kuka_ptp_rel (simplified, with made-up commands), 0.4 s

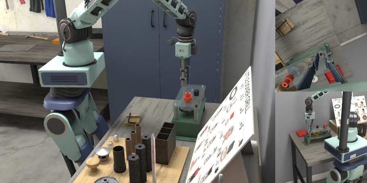R joints 36 52 60 109 -56 55 -109, 493 65 158, 0 0 -100, 35 94 0, 20. Torso joints 417. Base. Camera 490 -1288 672, -15 91 -38, 99 14 -5

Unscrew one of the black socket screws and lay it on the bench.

PTP_REL {A1 -5.16, A2 -5.43, A3 -8.44, A4 -0.05, A5 8.18, A6 -5.26, A7 40.74}
